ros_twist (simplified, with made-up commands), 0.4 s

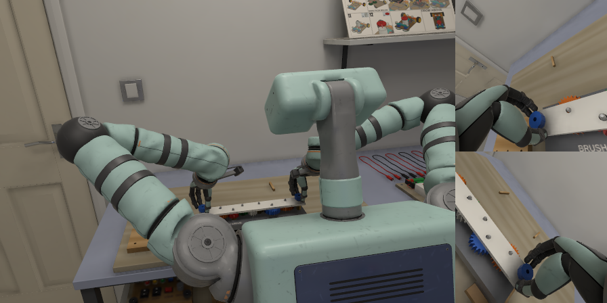R 469 -65 926, 0 -1 -100, 99 13 0, 29, tips 12 18 104, 20 60 105, 6 60 105. L 471 220 924, 0 -1 -100, -87 -49 1, 30, tips 13 -18 105, 20 -61 106, 5 -61 105. Base. Camera -299 228 1382, 93 -11 -36, -14 -99 -6

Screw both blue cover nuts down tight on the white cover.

right_twist: {linear: {x: 0.000, y: -0.004, z: 0.000}, angular: {x: 0.01, y: -0.01, z: 1.64}}
right_gripper: {position: 0.029}
right_thumb: {thumb_x: 0.003, thumb_y: -0.001, thumb_z: 0.000}
right_index: {index_x: 0.000, index_y: 0.000, index_z: 0.000}
right_middle: {middle_x: 0.000, middle_y: 0.000, middle_z: 0.000}
left_twist: {linear: {x: -0.001, y: -0.003, z: 0.001}, angular: {x: 0.01, y: 0.01, z: 1.65}}
left_gripper: {position: 0.031}
left_thumb: {thumb_x: 0.000, thumb_y: 0.000, thumb_z: 0.000}
left_index: {index_x: 0.000, index_y: 0.000, index_z: 0.000}
left_middle: {middle_x: 0.000, middle_y: 0.000, middle_z: 0.000}
cmd_vel: {linear: {x: 0.000, y: 0.000}, angular: {z: 0.000}}
